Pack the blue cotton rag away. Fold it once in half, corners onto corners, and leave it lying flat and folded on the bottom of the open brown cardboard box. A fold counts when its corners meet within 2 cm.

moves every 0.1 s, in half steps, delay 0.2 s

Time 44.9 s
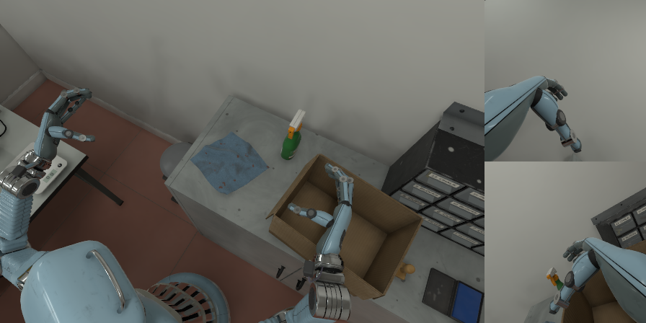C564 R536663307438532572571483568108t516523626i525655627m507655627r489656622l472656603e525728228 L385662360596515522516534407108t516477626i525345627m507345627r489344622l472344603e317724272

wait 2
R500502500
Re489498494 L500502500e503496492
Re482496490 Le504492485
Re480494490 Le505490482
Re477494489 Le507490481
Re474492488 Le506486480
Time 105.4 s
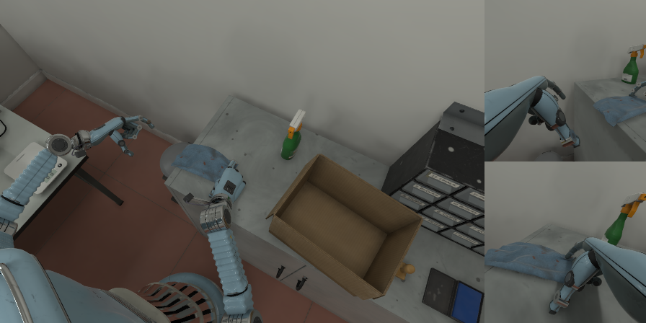C564 R474729340463591520548501587074t517523626i517657627m507568582r490563572l479561563e493712228 L401716373558578478449514415064t516471626i516351627m507431582r490437572l479440563e323691285

R501466502t500509503i500488500
R502456504t500511501i500489500
R502452504t500509500i500488500
R501454502t500510499i500488500
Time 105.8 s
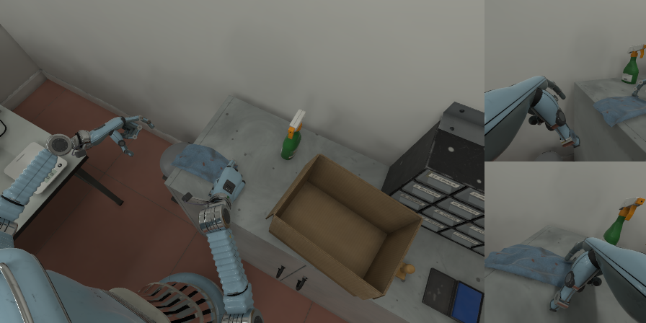C564 R474725340463591520549501587064t516527627i516648628m507568582r490563572l479561563e494711229 L401716373558578478449514415064t516471626i516351627m507431582r490437572l479440563e323691285

R500472500t500509500i500489500
Rt500508499i500495500
Rt500507499i500497500
hold
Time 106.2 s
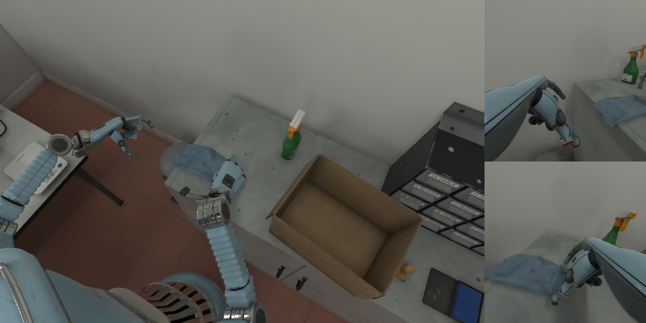C564 R474716340462591519549502587047t516537629i516633628m507568582r490563572l479561563e495709234 L401716373558578478449514415064t516471626i516351627m507431582r490437572l479440563e323691285

Rt500504500
Ri500499500
Rt500504500
Rt500499500
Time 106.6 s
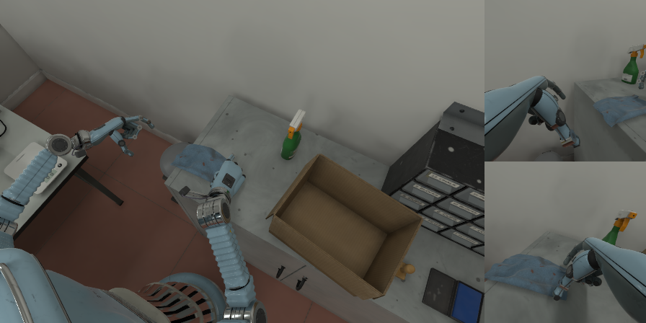C564 R474716340462591519548502587039t516544628i516630628m507569582r490563572l479561563e495709234 L401716373558578478449514415064t516471626i516351627m507431582r490437572l479440563e323691285

R496500500499494498500t500501500i500497500m500500498r500500498l501500498
R482500504494482492500t500504500i500498500m500500499r500500499l501500500
R470500507490472487500t500504500r501500500
R467500509489468485500t500504500r500500501
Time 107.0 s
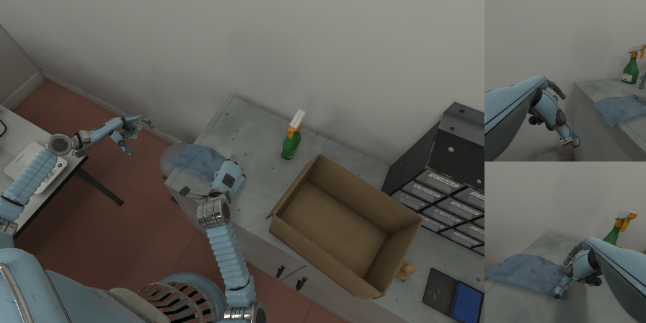C564 R474716340462591519548502588037t516546628i516629628m507569582r490563572l479561563e496709234 L401716373558578478449514415064t516471626i516351627m507431582r490437572l479440563e323691285

R466502507491468484500t499500500i500497500r499500500l501500500e525468530
R466502507491468484500t499502500i500499500m500499500r499500500e521468532
R466500507489468485500t499501500i500498500m500499499r500500499
R467500509489466485500t500502500i500501500m500499500r501500500
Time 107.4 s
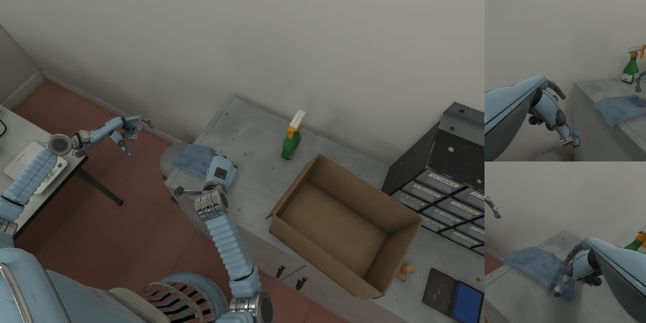C564 R467717341471596503526504597033t517549628i516627628m507570581r491563572l480561563e500703240 L401716373558578478449514415064t516471626i516351627m507431582r490437572l479440563e323690285

R467500509491466486500r500500501
R467502509491468486500r500500501
R467502509491468484500i500501500r499500500
R468500512492468484500
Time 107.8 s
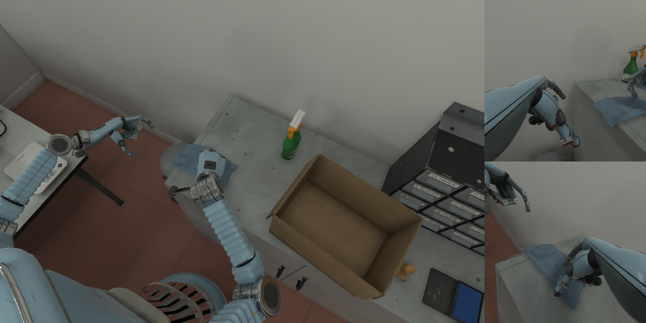C564 R460717342483598490501511599032t517550628i516626628m507569582r491563572l480561563e503696248 L401716373558578478449514415064t516471626i516351627m507431582r490437572l479440563e323690284

R469502514495468485500
R471502513495468485500
R474502514495468485500
R474502514497468484500
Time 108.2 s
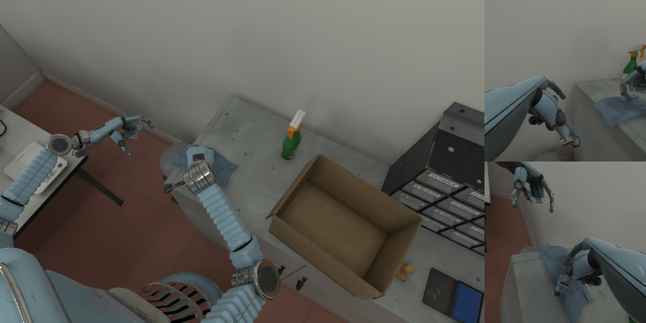C564 R453718345500598482478518596032t517550628i516627628m507569582r490563572l480561563e501690257 L401716373558578478449514415064t516471626i516351627m507431582r490437572l479440563e323690284

R474502516497468484500
R475504518497468484500
R476504520499468483500
R479502521501468482500
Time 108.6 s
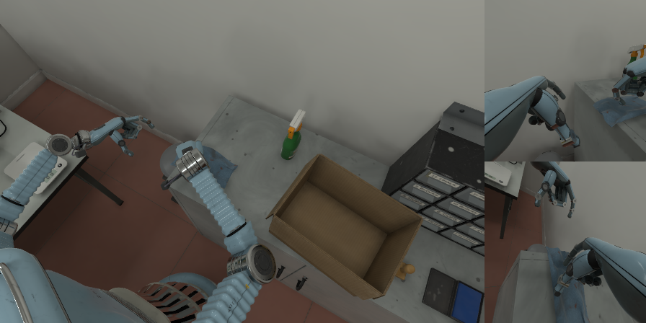C564 R448719348517597480458525587032t517550628i516627628m507569582r490563572l480561563e498683265 L401716373558578478449514415064t516471626i516351627m507431582r490437572l479440563e323690285

R481502522501468484500
R481504522501468484500
R481504522501468484500
R481502522501468484500
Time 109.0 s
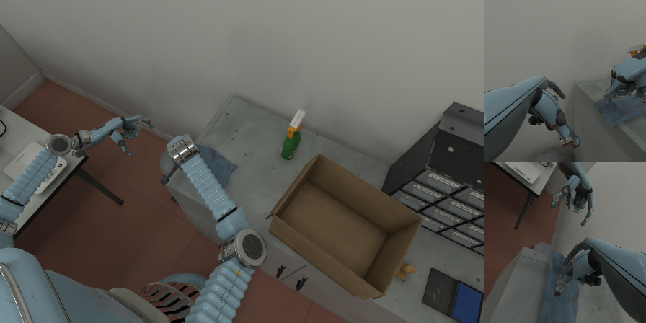C564 R444719352532593485443532576032t517550628i516627628m507569582r490563572l480561563e493676272 L401716373558578478449514415064t516471626i516351627m507431582r490437572l479440563e323690284

R482504524503468483500
R482504524503468483500
R481504522501468484500
R483504521501468482500
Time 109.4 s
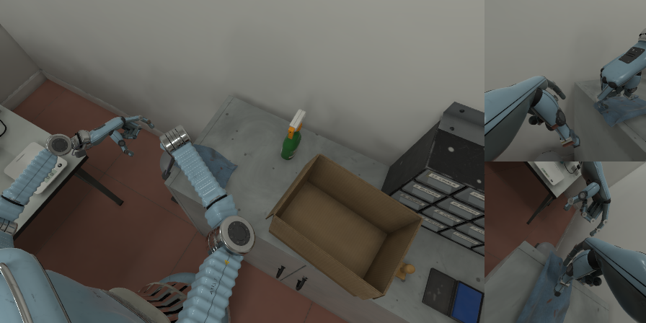C564 R441720359548587497429541558032t517550628i516627628m507569582r490563572l480561563e485670278 L401716373558578478449514415064t516471626i516351627m507431582r490437572l479440563e323690285

R486504517502472486500
R493500508501486493500
hold
hold
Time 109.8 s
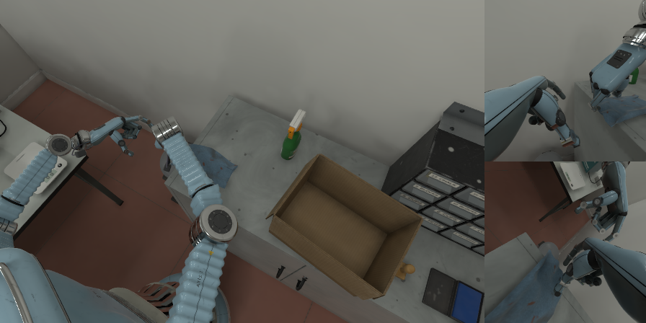C564 R437721364558581511423550540032t517550628i516627628m507569582r490563572l480561563e476665282 L401716373558578478449514415064t516471626i516351627m507431582r490437572l479440563e323690285

hold
R498518501
R498534501
R500536500
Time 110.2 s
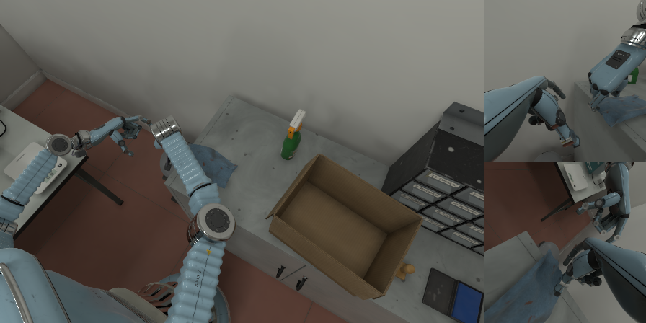C564 R437721364559580511423550539032t517550628i516627628m507569582r490563572l480561563e475664283 L401716373558578478449514415064t516471626i516351627m507431582r490437572l479440563e323690285

R502532499
R505528496
R508520494t499503500i500498500
R512510492t499501500i500497500m500499498r500500498l500500499
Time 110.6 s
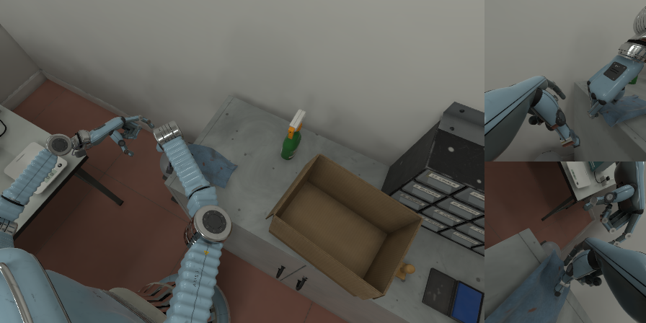C564 R437729365559580511423551540032t517550628i516627628m507569582r490563572l480561563e473667282 L401716373558578478449514415064t516471626i516351627m507431582r490437572l479440563e323690285

R514502491t499504500i500496500m500499500r500501500l501500500
R513498494t500504500i500496500r500501500l501500500
R509496496i500495500r500500501l501500501
R504496498t500504500
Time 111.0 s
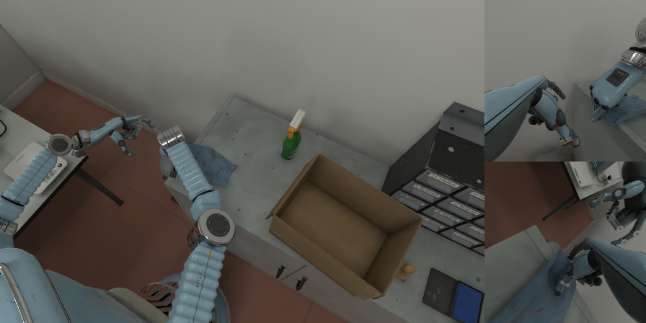C564 R439731363559580511423550540029t516551628i516624628m507569581r490563571l479561562e476670281 L401716373558578478449514415064t516471626i516351627m507431582r490437572l479440563e323690285

R498494501i500495500
R496492502t500503499
R496490502t499501500r500500499
R496490502t499508500i501489499m500499497r500500497l501500497
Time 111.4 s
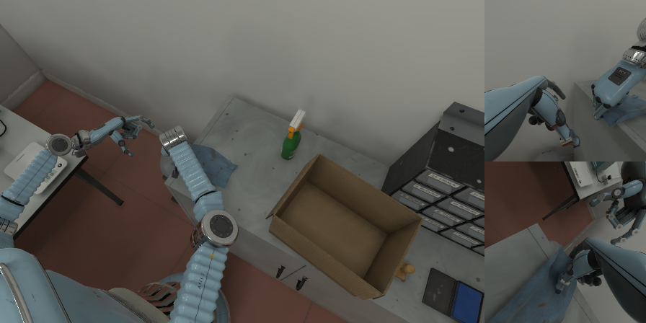C564 R440731363559580511423550540023t517555628i516619628m507569582r491563572l480561563e477670280 L401716373558578478449514415064t516471626i516351627m507431582r490437572l479440563e323691285

R494490501t499510499i500495500m501500500r500500499l501500500
R494492501t500507499i500499500
R496492502i500495499m500499498r500500499l500500499
R500492500t500510499i502484497m500499496r500500496l500500497
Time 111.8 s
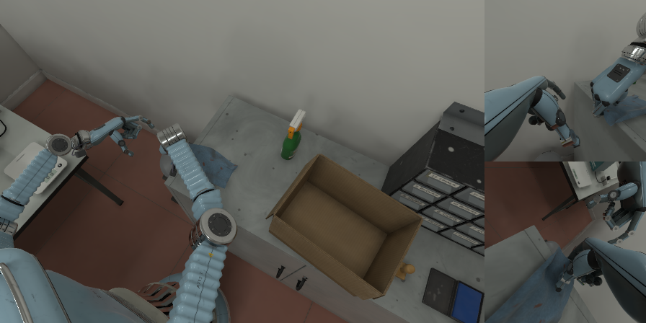C564 R439729363558580511423550540013t517561628i517610627m507570581r491563570l480561561e476669281 L401716373558578478449514415064t516471626i516351627m507431582r490437572l479440563e323691285

R502490499t499503499i500496500m500498500r500500501l500500501
R504492498t498507501m500499501l501500502
R503494497t498506500
R499498498t498507499
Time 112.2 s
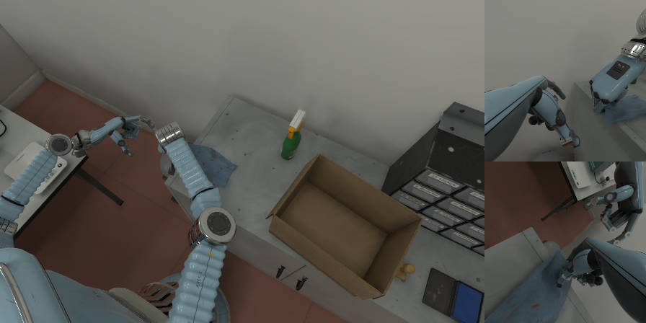C564 R439727364559580511423550540001t518568627i518601626m507570580r491563569l479561560e476668281 L401716373558578478449514415064t516471626i516351627m507431582r490437572l479440563e323691284

R498502501
Rt498503499
R498500501t499506499i500496500m501500498r499500498l500500499
Rt499504500m501501500r499500500l501500500
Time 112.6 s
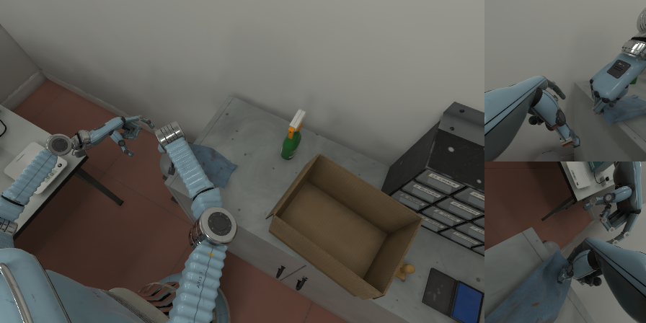C564 R439727364559580511423550540000t518575627i517608627m506568582r491563572l480561563e476668281 L401716373558578478449514415064t516471626i516351627m507431582r490437572l479440563e323691285

Rt498503500i500496500
Rt498498500i500496500l501500501
Rt498504498i500496500
Rt498506498i500495500
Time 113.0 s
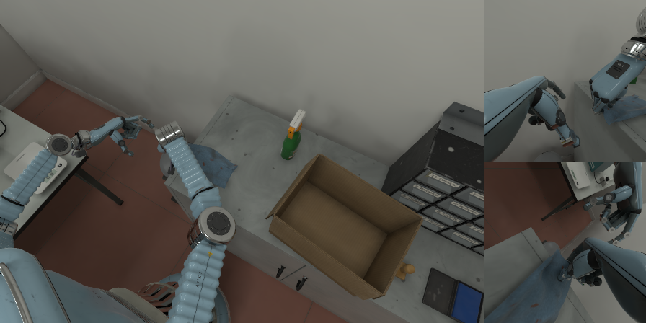C564 R438727364559580511423550540000t518579627i517605627m507570582r490563572l479561562e475667282 L401716373558578478449514415064t516471626i516351627m507431582r490437572l479440563e323690285

Rt498501500
Rt498494500i501495500
Rt498504498i501495500
Rt498505498
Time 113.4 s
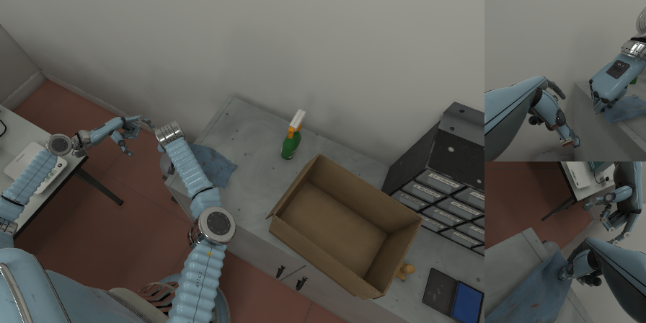C564 R438727364559580511423550540000t518581626i517601627m507570582r490563572l479561563e475667282 L401716373558578478449514415064t516471626i516351627m507431582r490437572l479440563e323690285

Rt497501500i500495500
Rt497500500i500495500
Rt497498501
Rt498504499i501495500
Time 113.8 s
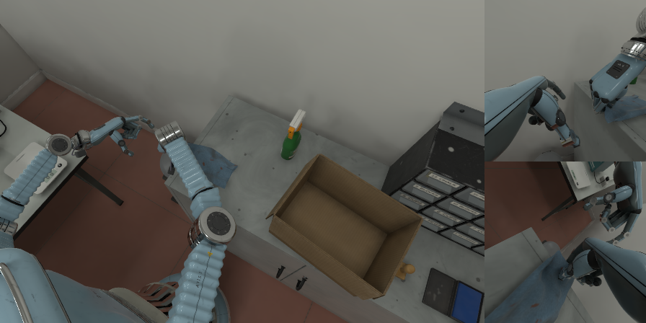C564 R438727364559580511423550540000t519581626i518598628m507570582r490563572l479561563e475668282 L401716373558578478449514415064t516471626i516351627m507431582r490437572l479440563e323690285

Ri501494500
Rt498506498
Ri500494498m500498499r500500499l501500499
Rt499514495i502485494m500498497r500500497l501500497
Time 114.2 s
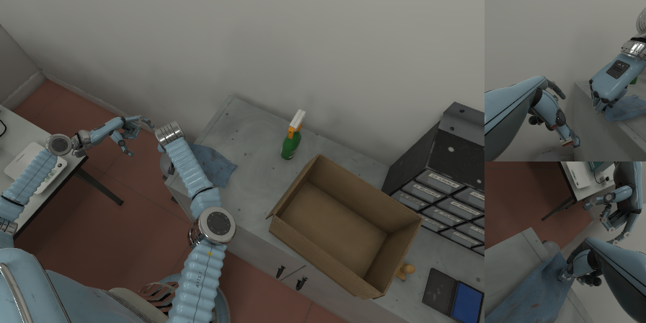C564 R438727364559580511423550540000t518579627i518595629m507570582r490563572l479561563e475668282 L401716373558578478449514415064t516471626i516351627m507431582r490437572l479440563e323690285

Rt500522490i505476489m500499496r500500496l501500496
Rt500524489i505474488r500500496
Rm500499496r500500496l501500496
Rr500500496
Rm500499496r500500496l501500497
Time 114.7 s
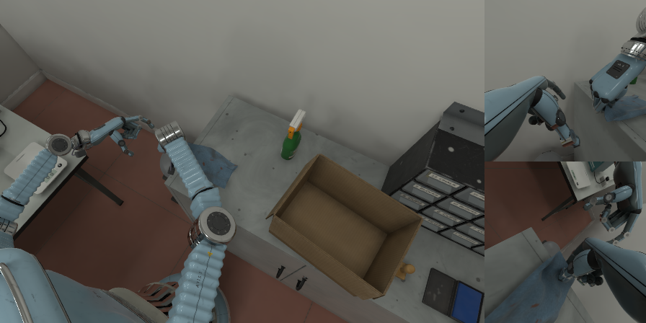C564 R438727364559580511423550540000t518580626i518595628m507571581r490563569l479561560e475668282 L401716373558578478449514415064t516471626i516351627m507431582r490437572l479440563e323690285

Rr500500496l500500497
Rr500500496l500500497
Rr499500496l500500497
Rl500501497
